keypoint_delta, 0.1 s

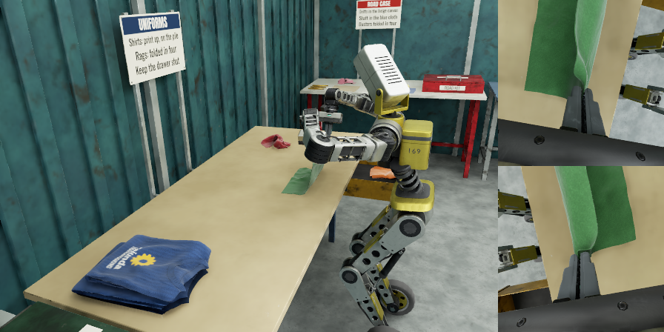R 355 619 1873, -16 94 -30, -92 -3 40, 2. L 249 620 1629, 11 94 32, 92 3 -40, 2. Base. Camera 1620, -2 37 93, 100 5 0

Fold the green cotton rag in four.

R509512495514498495523501491 L510512495512498495521501491
